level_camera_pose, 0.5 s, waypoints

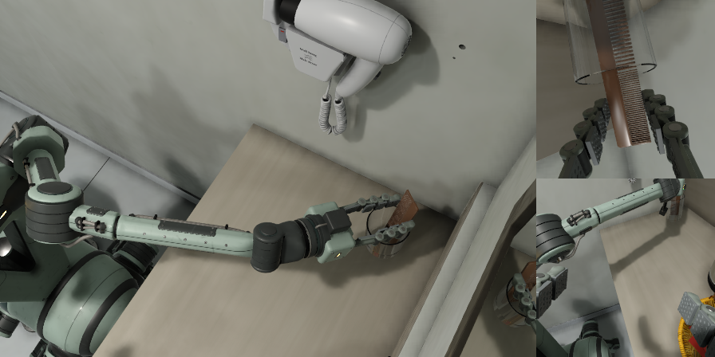R -411 761 97, 58 47 67, 56 37 -74, 116. L 142 907 359, 87 36 34, -36 -1 93, 39. Camera 1050, -8 90 43, 100 8 0
R397690274558547567556537426116 L536727340587536534464499593039

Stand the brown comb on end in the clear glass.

L535727340587536534464499593075
